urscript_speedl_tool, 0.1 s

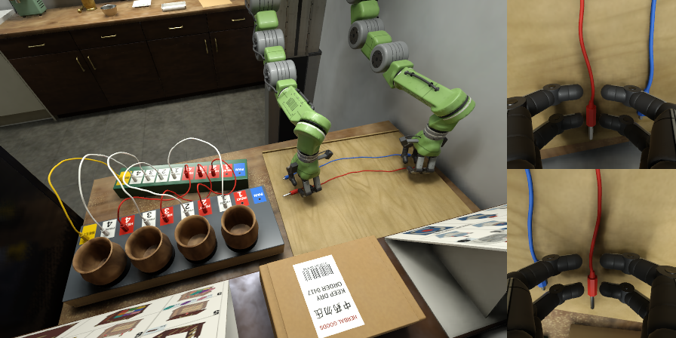R 137 660 498, 0 100 0, 41 0 -91, 17, tips 18 -17 131, 18 17 130, -18 16 130, -18 -17 130. L 534 660 577, 0 100 0, 7 0 100, 18, tips 19 17 131, 18 -17 130, -18 -16 131, -18 17 131. Base. Camera 1544, -3 75 66, 100 4 0

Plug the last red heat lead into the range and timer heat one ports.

speedl(in_tool([0.001, 0.002, 0.049, 0.02, 0.00, -0.03]), a=5) # right
rq_move(219) # right
set_thumb([0.000, 0.000, 0.000]) # right
set_index([0.000, 0.000, 0.000]) # right
set_middle([0.000, 0.000, 0.000]) # right
set_ring([0.000, 0.000, 0.000]) # right
speedl(in_tool([0.000, -0.001, 0.046, -0.01, 0.00, 0.03]), a=5) # left
rq_move(219) # left
set_thumb([0.000, 0.000, 0.000]) # left
set_index([0.000, 0.000, 0.000]) # left
set_middle([0.000, 0.000, 0.000]) # left
set_ring([0.000, 0.000, 0.000]) # left
set_base([0.000, 0.000, 0.00])
